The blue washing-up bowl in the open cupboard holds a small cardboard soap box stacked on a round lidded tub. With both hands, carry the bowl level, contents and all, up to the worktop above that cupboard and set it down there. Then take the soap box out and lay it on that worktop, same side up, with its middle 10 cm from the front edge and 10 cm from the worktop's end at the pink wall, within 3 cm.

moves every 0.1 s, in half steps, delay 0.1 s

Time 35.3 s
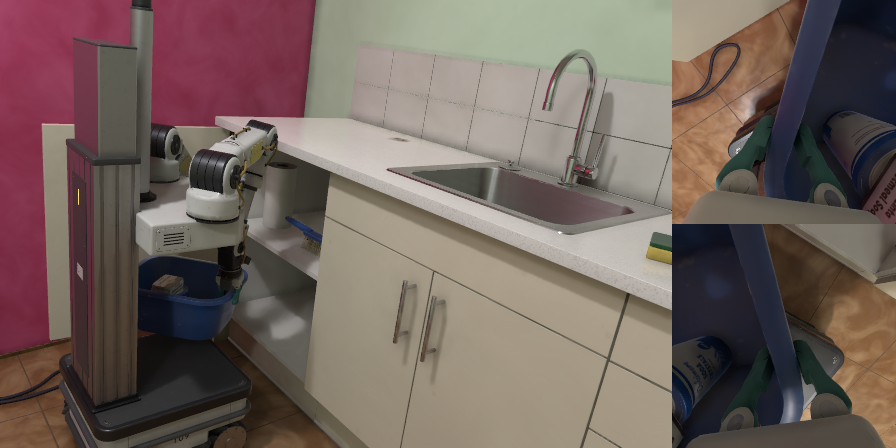C518 R444700647501598518599502485018e456575652 L361701660505598519599497486018e390622716

R500440500e483442502 L498440498e505448503
R500446500e483448502 L498446498e504450501
R500450500e485452505 L498450498e502450500
R500448500e485450503 L498448498e504448501
R500444500e485446503 L498444498e504448501
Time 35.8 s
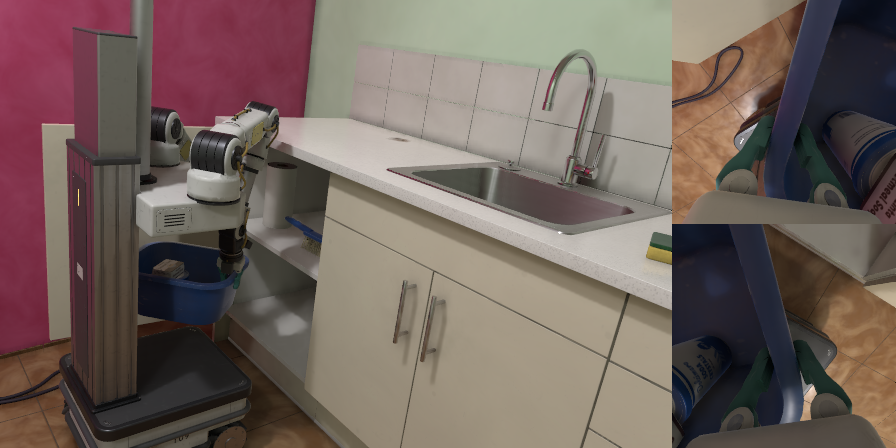C518 R444687647501598518599502485018e455562652 L361688660505598519599497486018e390610716

R500444500e485446503 L498442498e503448503
R500450498e487452503 L498448498e504450501
R500450498e487452503 L498448498e504450501
R500448498e485450503 L500448498e504450501
R500448500e485448503 L498448498e503450503
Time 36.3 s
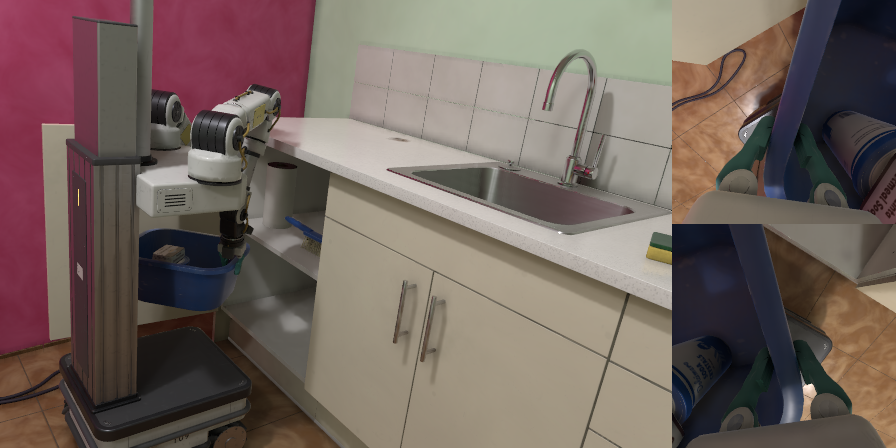C518 R443676647501598518599502485018e456550652 L361676660505598519599497486018e390598716

R500448500e483448502 L498448498e504452501
R500448500e485450503 L498448498e504452501
R500448498e485450503 L498448498e504452501
R500452498e485454503 L498450498e504452501
R500452498e485454503 L498450498e502452500
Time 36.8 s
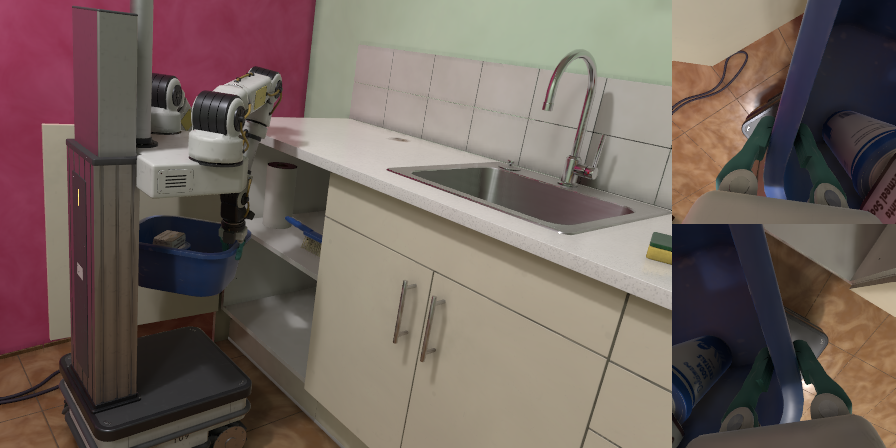C518 R443664647501598518599502485018e455538652 L361664660505598519599497486018e390586716

R500452500e485454503 L498450498e502452500
R500448500e485450503 L498448498e504452501
R500448498e485450503 L499448496e504452501
R500448498e485450503 L499448496e504450501
R500448498e485450505 L500448498e502450500
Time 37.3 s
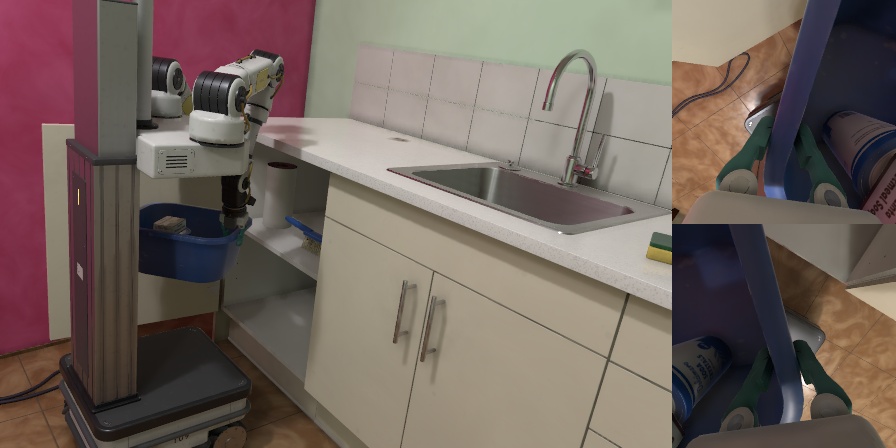C518 R443653647501598518599502485018e456527652 L361653660505598519599497486018e390575716

R500446500e483448502 L498446498e503448503
R500448500e485450503 L498448498e504450501
R500448500e485450503 L499448496e504450501
R500448498e485450503 L498448498e504450501
R500448498e485450503 L498446498e504450501
